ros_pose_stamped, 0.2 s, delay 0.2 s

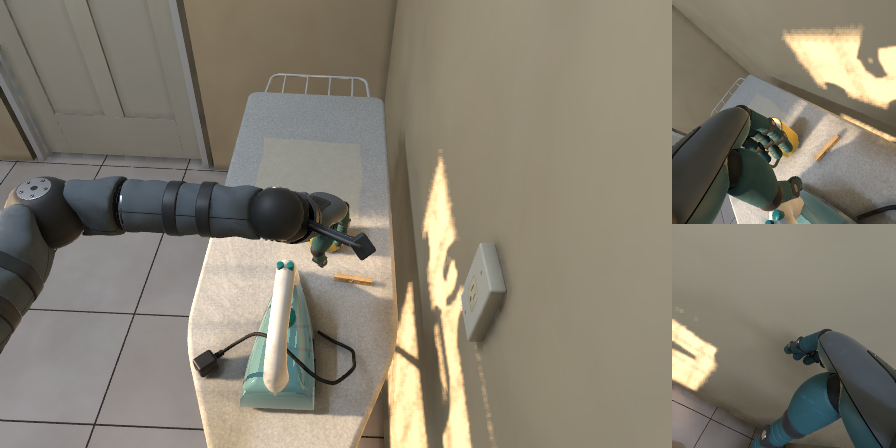R 382 21 1421, 0 0 -100, 100 0 0, 96, tips 15 -12 123, 21 106 124, 4 106 125, -13 107 122, -28 104 102. L 398 580 1057, 3 9 -100, -40 -91 -10, 30, tips 15 -24 124, 21 -69 126, 4 -69 125, -12 -70 122, -27 -72 109. Camera 404 78 1653, 0 68 -73, 100 3 4
right_pose: {position: {x: 0.3823, y: 0.0213, z: 1.4212}, orientation: {x: -0.707, y: -0.707, z: 0.001, w: 0.000}}
right_gripper: {position: 0.0960}
right_thumb: {thumb_x: 0.0149, thumb_y: -0.0120, thumb_z: 0.1231}
right_index: {index_x: 0.0211, index_y: 0.1056, index_z: 0.1242}
right_middle: {middle_x: 0.0039, middle_y: 0.1063, middle_z: 0.1253}
right_ring: {ring_x: -0.0126, ring_y: 0.1067, ring_z: 0.1216}
right_little: {little_x: -0.0282, little_y: 0.1043, little_z: 0.1022}
left_pose: {position: {x: 0.3985, y: 0.5798, z: 1.0565}, orientation: {x: -0.978, y: 0.203, z: -0.004, w: 0.048}}
left_gripper: {position: 0.0297}
left_thumb: {thumb_x: 0.0150, thumb_y: -0.0243, thumb_z: 0.1243}
left_index: {index_x: 0.0210, index_y: -0.0689, index_z: 0.1256}
left_middle: {middle_x: 0.0041, middle_y: -0.0690, middle_z: 0.1254}
left_ring: {ring_x: -0.0124, ring_y: -0.0696, ring_z: 0.1216}
left_little: {little_x: -0.0273, little_y: -0.0720, little_z: 0.1092}

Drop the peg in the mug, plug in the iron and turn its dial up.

right_pose: {position: {x: 0.3822, y: 0.0211, z: 1.4212}, orientation: {x: -0.707, y: -0.707, z: 0.001, w: 0.000}}
left_pose: {position: {x: 0.4224, y: 0.6338, z: 0.9791}, orientation: {x: -0.993, y: 0.099, z: -0.003, w: 0.060}}
left_gripper: {position: 0.0292}
left_thumb: {thumb_x: 0.0152, thumb_y: -0.0246, thumb_z: 0.1245}
left_index: {index_x: 0.0209, index_y: -0.0690, index_z: 0.1256}
left_little: {little_x: -0.0272, little_y: -0.0723, little_z: 0.1093}
